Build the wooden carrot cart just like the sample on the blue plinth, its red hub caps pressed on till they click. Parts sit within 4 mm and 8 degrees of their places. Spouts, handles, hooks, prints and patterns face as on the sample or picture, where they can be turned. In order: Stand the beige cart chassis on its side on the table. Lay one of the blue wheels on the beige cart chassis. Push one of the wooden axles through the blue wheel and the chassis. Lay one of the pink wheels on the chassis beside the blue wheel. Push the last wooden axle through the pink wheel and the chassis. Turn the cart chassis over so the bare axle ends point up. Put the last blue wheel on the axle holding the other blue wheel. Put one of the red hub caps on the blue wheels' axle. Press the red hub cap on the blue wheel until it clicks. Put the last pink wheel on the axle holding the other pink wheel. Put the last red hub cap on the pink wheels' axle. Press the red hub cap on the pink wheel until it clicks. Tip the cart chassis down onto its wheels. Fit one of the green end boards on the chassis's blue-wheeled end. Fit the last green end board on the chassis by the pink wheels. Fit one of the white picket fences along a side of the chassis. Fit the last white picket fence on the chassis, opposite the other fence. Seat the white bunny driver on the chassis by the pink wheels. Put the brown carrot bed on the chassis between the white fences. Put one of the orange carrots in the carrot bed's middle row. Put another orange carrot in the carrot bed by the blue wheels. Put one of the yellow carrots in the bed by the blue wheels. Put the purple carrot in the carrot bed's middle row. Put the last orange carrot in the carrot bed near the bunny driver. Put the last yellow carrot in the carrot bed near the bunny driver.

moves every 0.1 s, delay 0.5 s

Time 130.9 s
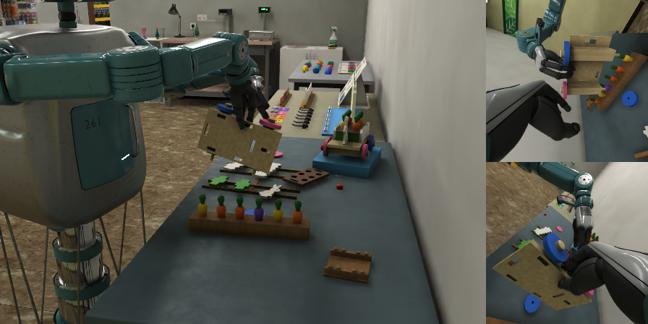C519 R500572547500600500541500591003t513537624i525554624m506556625e453529465 L517576579546581463509538592016t515475624i515431626m507457574e440564653

hold
B500500507
B500499522
Rt505531485i495484493 B500499540
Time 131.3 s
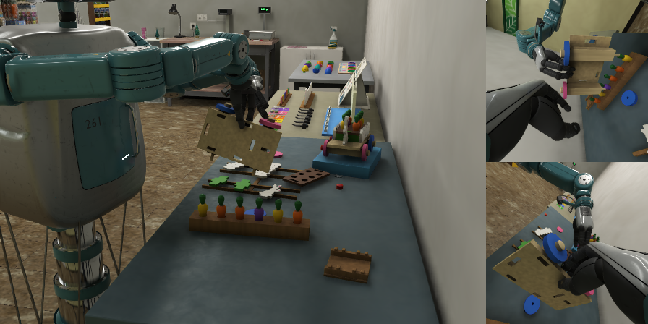C519 R500572548500600500541500591003t513537624i525554624m506556625e453529465 L516576580546581463508538592016t515475624i515431626m507457574e439564654

B500500552
B500500555
B500499550
B500499537
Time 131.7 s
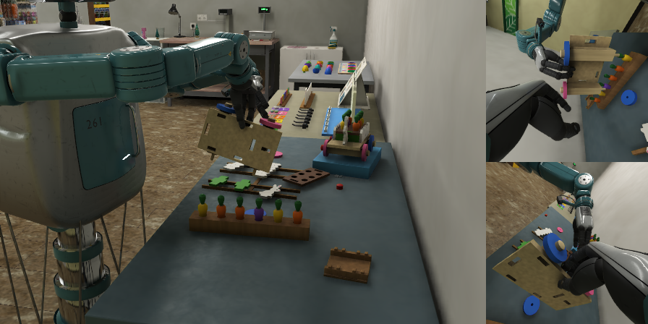C519 R500572549500600500540500592003t513537624i525554624m506556625e454529466 L516577581546581464507538592016t515475624i515431626m507457574e438564654

B500500518
hold
hold
hold
